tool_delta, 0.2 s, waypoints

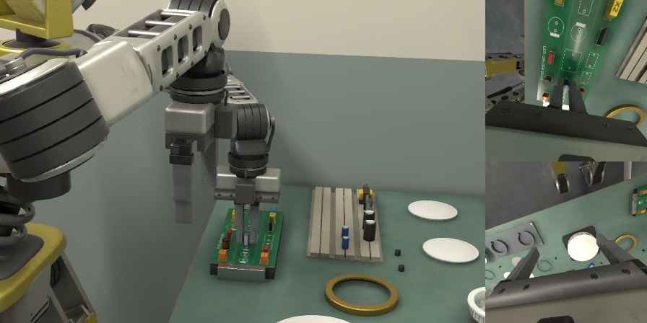R -49 341 850, 0 100 0, 20 0 98, 110. L 18 561 1204, 0 100 0, 99 0 -12, 12. Base. Camera 1411, 1 33 94, 100 -2 0

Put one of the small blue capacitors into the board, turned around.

R500500500 L500500506500500500488 B500500500
